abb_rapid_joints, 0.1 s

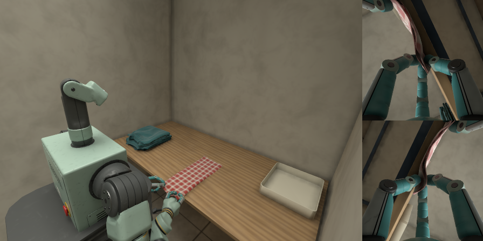R joints -12 26 -36 126 -16 -33 53, 400 -66 813, 87 45 -22, 25 0 97, 8, tips 0 -12 147, 10 6 146, -11 6 146. L joints -9 28 -40 125 -20 -35 59, 404 58 812, 86 -46 -22, -25 0 -97, 6, tips 0 11 146, 9 -5 146, -10 -6 146. Torso joints 356. Base. Camera -120 -569 1531, 68 64 -36, 69 -73 2
T_ROB_R: MoveAbsJ [-12.4,26.5,-36.5,126.3,-16.2,-32.8,53.0], vmax, fine, tool0;
T_ROB_R: g_MoveTo 8.4;
T_ROB_R: Set_thumb [0.0,-12.4,146.5];
T_ROB_R: Set_index [10.3,6.1,146.4];
T_ROB_R: Set_middle [-10.6,6.1,146.4];
T_ROB_L: MoveAbsJ [-9.4,27.6,-40.3,125.3,-19.8,-34.5,58.8], vmax, fine, tool0;
T_ROB_L: g_MoveTo 6.2;
T_ROB_L: Set_thumb [0.0,10.9,145.8];
T_ROB_L: Set_index [9.2,-5.4,145.7];
T_ROB_L: Set_middle [-10.0,-6.1,145.6];
Set_torso [355.9];
Set_base [0.0,0.0,0.0];

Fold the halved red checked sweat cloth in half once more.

T_ROB_R: g_MoveTo 0.0;
T_ROB_R: Set_thumb [0.0,-4.6,142.5];
T_ROB_R: Set_index [-0.3,-0.4,140.3];
T_ROB_R: Set_middle [1.1,-0.5,140.3];
T_ROB_L: g_MoveTo 0.0;
T_ROB_L: Set_thumb [0.0,2.4,142.4];
T_ROB_L: Set_index [-1.9,1.1,140.3];
T_ROB_L: Set_middle [-0.4,-0.2,140.2];
Set_base [-0.2,0.0,0.0];
